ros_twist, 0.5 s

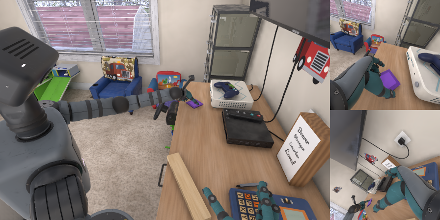R 372 -372 205, 54 84 0, 84 -54 7, 96, tips 15 -12 123, 21 106 124, 4 106 125, -13 107 122, -28 104 102. L 741 140 41, 70 -21 -69, -29 -96 0, 58, tips 15 3 125, 15 -96 126, 6 -44 74, -10 -40 66, -21 -39 60. Camera 153 -441 548, 45 67 -58, 82 -57 -2

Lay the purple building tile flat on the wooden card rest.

right_twist: {linear: {x: 0.000, y: 0.000, z: 0.000}, angular: {x: 0.00, y: 0.00, z: 0.00}}
right_gripper: {position: 0.096}
right_thumb: {thumb_x: 0.000, thumb_y: 0.000, thumb_z: 0.000}
right_index: {index_x: 0.000, index_y: 0.000, index_z: 0.000}
right_middle: {middle_x: 0.000, middle_y: 0.000, middle_z: 0.000}
right_ring: {ring_x: 0.000, ring_y: 0.000, ring_z: 0.000}
right_little: {little_x: 0.000, little_y: 0.000, little_z: 0.000}
left_twist: {linear: {x: 0.003, y: 0.003, z: -0.021}, angular: {x: 0.02, y: 0.00, z: 0.00}}
left_gripper: {position: 0.058}
left_thumb: {thumb_x: 0.000, thumb_y: 0.000, thumb_z: 0.000}
left_index: {index_x: 0.000, index_y: 0.000, index_z: 0.000}
left_middle: {middle_x: 0.000, middle_y: 0.000, middle_z: 0.000}
left_ring: {ring_x: 0.000, ring_y: 0.000, ring_z: 0.000}
left_little: {little_x: 0.000, little_y: 0.000, little_z: 0.000}
